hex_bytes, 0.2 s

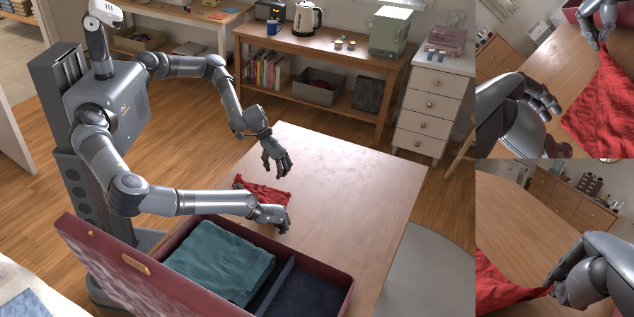R 126 1013 923, 26 95 19, 97 -25 -6, 0, tips 12 46 121, 24 48 124, 6 53 128, -13 48 121. L 120 960 1140, 4 100 -2, -71 5 71, 40, tips 17 -18 123, 26 -75 125, 6 -75 125, -15 -75 121. Base. Camera 1054, -1 62 79, 100 2 0

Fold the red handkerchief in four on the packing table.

800800800800800800FFF80080080080080080080080080080080080081172785F7BD80897A93E800800800800800800800800800800800800800800800
